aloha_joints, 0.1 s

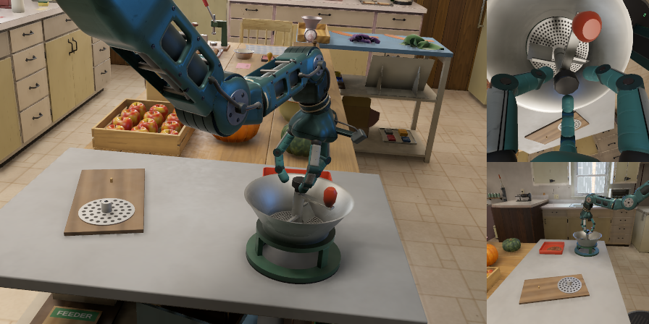R joints -9 40 60 -9 -73 -161, 610 79 982, -19 3 -98, -97 15 19, 46, tips 0 -31 153, 27 16 152, -27 15 152. Torso joints 813. Base. Camera -171 -489 1430, 67 63 -40, 70 -72 5
[-0.162, 0.707, 1.041, -0.158, -1.267, -2.815, 0.31, 0.000, -0.031, 0.153, 0.027, 0.016, 0.152, -0.027, 0.015, 0.152, 0.813, 0.000, 0.000, 0.000]

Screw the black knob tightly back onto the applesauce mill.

[-0.157, 0.703, 1.044, -0.103, -1.254, -2.931, 0.31, 0.000, -0.031, 0.153, 0.027, 0.016, 0.152, -0.027, 0.015, 0.152, 0.813, 0.000, 0.000, 0.000]
